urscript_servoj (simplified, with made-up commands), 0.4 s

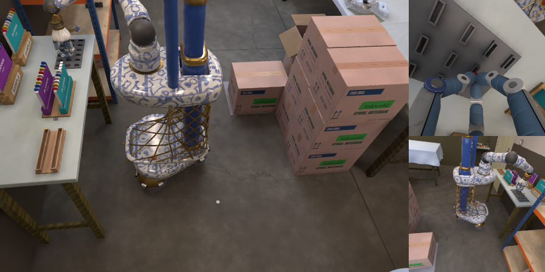R joints 74 71 69 100 -63 65 -82, 474 -197 807, -2 16 -99, -11 98 16, 0, tips 0 -10 145, 6 3 145, -7 3 146. Torso joints 513. Base. Camera -30 1180 1915, -11 -58 -80, -99 11 6
servoj([1.2907, 1.2336, 1.2016, 1.7412, -1.1038, 1.1405, -1.4280])
rq_move(255)
set_thumb([0.000, -0.010, 0.145])
set_index([0.006, 0.003, 0.145])
set_middle([-0.007, 0.003, 0.146])
set_torso([0.513])
set_base([0.000, 0.000, 0.0000])

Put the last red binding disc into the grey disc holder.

servoj([1.2979, 1.2469, 1.2054, 1.7325, -1.0916, 1.1411, -1.4463])
rq_move(230)
set_thumb([0.001, 0.014, 0.129])
set_index([-0.006, -0.014, 0.133])
set_middle([0.004, -0.015, 0.134])
